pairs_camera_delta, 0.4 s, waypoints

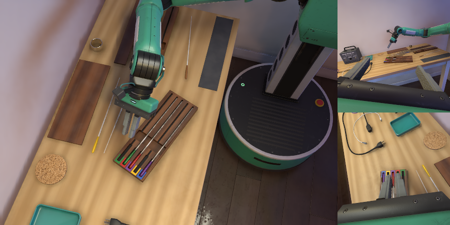R -115 56 1054, -27 87 41, -88 -40 27, 11. L 485 165 855, -91 -35 22, 40 -61 68, 110. Camera 1132, 3 -44 -90

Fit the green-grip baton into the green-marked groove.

R: position x=+34 y=+3 z=+99 rotation rx=+15.7 ry=+6.5 rz=+4.4 | L: position x=+0 y=+0 z=+0 rotation rx=+0.0 ry=+0.0 rz=+0.0
